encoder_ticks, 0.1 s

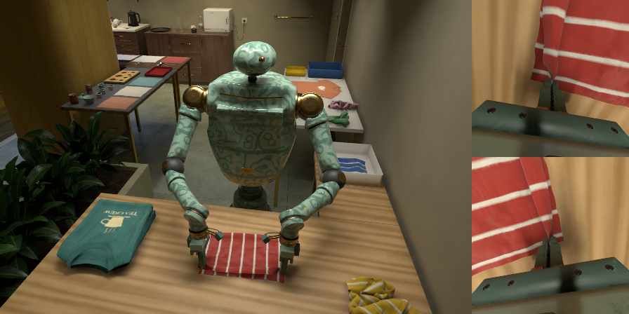R joints 41 15 -50 72 62 -91 -25, 517 -114 826, 19 11 -98, 98 2 19, 3. L joints 36 26 -49 82 64 -94 -24, 491 190 824, 18 -5 -98, -98 -1 -18, 2. Torso joints 415. Base. Camera 1330 155 1801, -85 -15 -51, -17 99 0
2511,2224,1474,2872,2749,1014,1759,3,2459,2346,1493,2983,2781,982,1779,2,415,0,0,2048

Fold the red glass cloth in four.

2539,2196,1482,2800,2813,965,1745,5,2485,2323,1495,2925,2851,929,1771,0,415,0,0,2048
